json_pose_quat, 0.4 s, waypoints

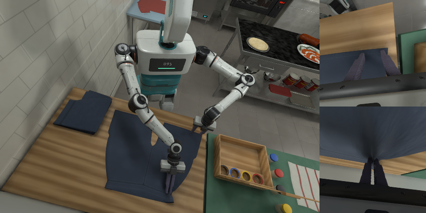R 743 -35 859, 72 -16 -67, 22 98 1, 8. L 430 222 870, 0 0 -100, 41 91 0, 50. Base. Camera 786 -233 1805, -52 21 -83, 15 98 15
{"right": {"position": [0.743, -0.035, 0.859], "rotation": [0.403, 0.103, 0.909, -0.041], "gripper": 0.008}, "left": {"position": [0.430, 0.222, 0.870], "rotation": [0.001, 0.208, 0.978, 0.000], "gripper": 0.050}, "base": [0.000, 0.000, 0.000]}

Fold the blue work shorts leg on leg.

{"right": {"position": [0.741, -0.040, 0.854], "rotation": [0.398, 0.105, 0.910, -0.044]}}
